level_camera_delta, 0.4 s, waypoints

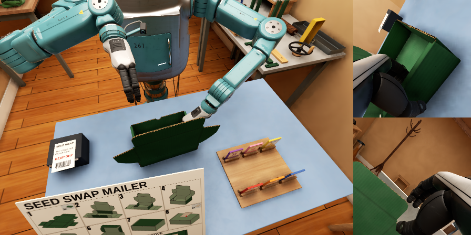R -113 331 310, 12 91 -40, 27 -42 -87, 40, tips 15 19 124, 21 74 125, 4 75 125. L 66 623 355, 6 97 -23, 97 0 25, 29, tips 15 -25 124, 21 -69 125, 4 -69 125. Base. Camera 667, 0 82 57, 100 0 0

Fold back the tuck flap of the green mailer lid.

R500500500500500500499t500500500i500500500m500500500 L500492500500500500505t500503500i500498500m500497500 B500500500
